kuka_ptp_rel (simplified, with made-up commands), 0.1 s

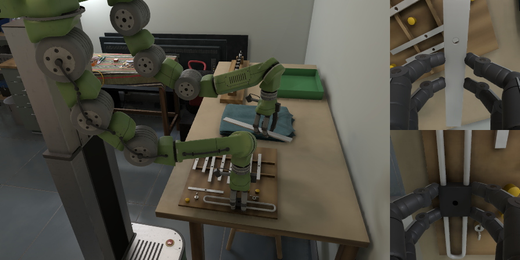R joints -18 10 19 63 143 113 70, 512 -61 26, 0 0 -100, -2 100 0, 34, tips 18 -24 146, 18 25 146, -18 25 146, -18 -25 146. L joints 1 18 29 63 125 141 9, 580 205 161, 0 0 -100, 42 91 0, 20, tips 18 18 146, 18 -18 146, -18 -18 146, -18 18 146. Torso joints 810. Base. Camera 568 -828 827, -21 81 -54, 97 23 -4

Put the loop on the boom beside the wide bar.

R: PTP_REL {A1 -0.12, A2 -0.92, A3 1.97, A4 1.25, A5 -1.94, A6 3.52, A7 -1.34}
R: GRIP(18.9)
L: PTP_REL {A1 -0.20, A2 -0.17, A3 -0.27, A4 0.52, A5 0.29, A6 -0.70, A7 0.65}
L: GRIP(5.2)
